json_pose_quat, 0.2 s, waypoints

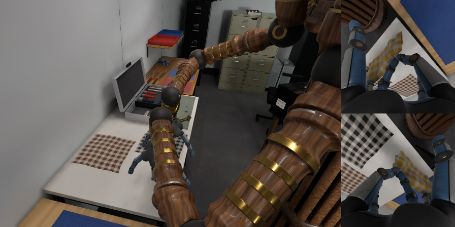R 492 -35 974, 0 1 -100, 1 100 1, 0, tips 0 -9 180, 118 0 176, 0 9 180, -116 0 177. L 493 137 974, 0 1 -100, 1 100 1, 0, tips 0 9 179, 123 0 175, 0 -10 179, -116 0 177. Base. Camera 363 699 1640, 14 -84 -53, -98 -20 6
{"right": {"position": [0.492, -0.035, 0.974], "rotation": [0.000, -0.004, -1.000, -0.003], "gripper": 0.000, "thumb": [0.000, -0.009, 0.180], "index": [0.118, 0.000, 0.176], "middle": [0.000, 0.009, 0.180], "ring": [-0.116, 0.000, 0.177]}, "left": {"position": [0.493, 0.137, 0.974], "rotation": [0.001, 0.004, 1.000, 0.005], "gripper": 0.000, "thumb": [0.000, 0.009, 0.179], "index": [0.123, 0.000, 0.175], "middle": [0.000, -0.010, 0.179], "ring": [-0.116, 0.000, 0.177]}, "base": [0.000, 0.000, 0.000]}

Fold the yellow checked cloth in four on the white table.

{"right": {"position": [0.492, -0.036, 0.974], "thumb": [0.000, 0.015, 0.164], "index": [0.118, 0.000, 0.177], "middle": [0.000, -0.023, 0.157]}, "left": {"position": [0.493, 0.136, 0.974], "thumb": [0.000, -0.012, 0.165], "index": [0.130, 0.000, 0.170], "middle": [0.000, 0.019, 0.158], "ring": [-0.115, 0.000, 0.177]}}
